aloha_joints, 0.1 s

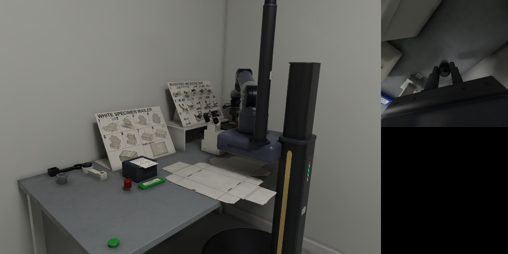R joints 49 81 29 -1 69 -109, 489 -510 844, -1 -3 -100, 87 -50 1, 28. Torso joints 571. Base. Camera -572 1160 1265, 65 -72 -22, -74 -67 2
[0.863, 1.418, 0.501, -0.024, 1.203, -1.905, 0.25, 0.571, 0.000, 0.000, 0.000]

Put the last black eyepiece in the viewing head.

[0.845, 1.278, 0.629, -0.063, 1.202, -1.891, 0.22, 0.571, 0.000, 0.000, 0.000]
